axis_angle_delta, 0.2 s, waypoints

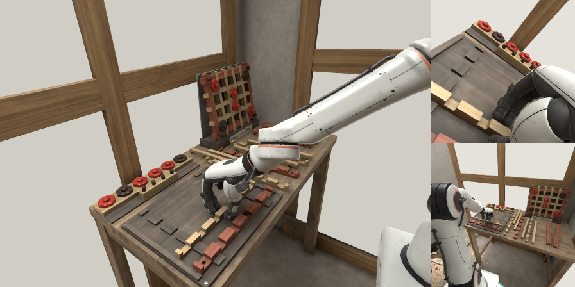R 594 160 39, 8 -1 -100, 99 -13 8, 25, tips 21 43 176, 34 89 178, 9 90 178, -14 57 91, -30 54 83. Base. Camera 286 625 524, 50 -75 -44, -84 -53 -6

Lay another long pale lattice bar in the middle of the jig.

position: 0.0 -0.1 2.1; rotation: -0.10 0.99 0.02 0.2; gripper: 2.2; thumb: 0.0 0.2 0.0; index: 0.0 -0.3 0.0; middle: 0.0 -0.3 0.0; ring: 0.0 0.0 0.3; little: 0.0 0.1 0.2
base: 0.0 -0.1 0.0
